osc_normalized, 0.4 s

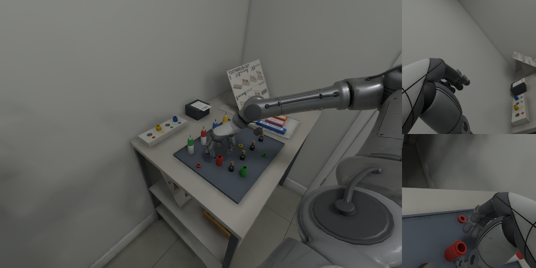R 498 -375 80, 0 0 -100, 53 85 0, 40, tips 14 23 134, 25 78 136, 6 79 135, -11 44 71. L 561 225 370, 42 -51 -75, -44 61 -66, 104, tips 9 10 133, 25 -112 135, 6 -113 135, -11 -113 131. Base. Head -32 37. Camera 128 -47 549, 67 -42 -61, -53 -85 0

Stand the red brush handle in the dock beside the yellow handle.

[0.010, 0.002, -0.001, 0.000, 0.000, 0.000, 0.23, 0.000, 0.000, 0.000, 0.000, 0.000, 0.000, 0.000, 0.000, 0.000, 0.000, 0.000, 0.000, 0.000, 0.000, 0.000, 0.000, 0.000, 0.000, -1.00, 0.000, 0.000, 0.000, 0.000, 0.000, 0.000, 0.000, 0.000, 0.000, 0.000, 0.000, 0.000, 0.000, 0.000, 0.000, 0.000, 0.000]
